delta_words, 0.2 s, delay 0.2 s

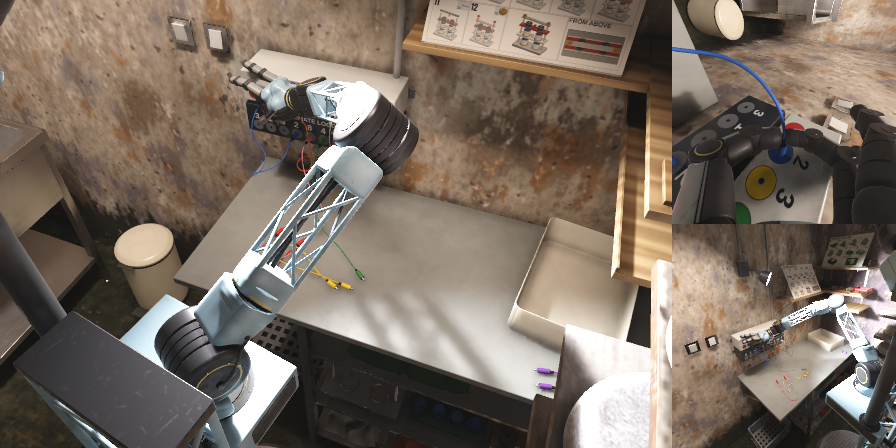R -236 888 1360, -62 46 63, -45 -87 19, 0, tips 0 -14 156, 30 95 176, 0 9 158, -30 107 171. Base. Camera 1239, -1 72 70, 100 2 0

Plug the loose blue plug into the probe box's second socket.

R right 11 up 2 away 14 tipaway 0t500516491i500500500m500474482r500501499
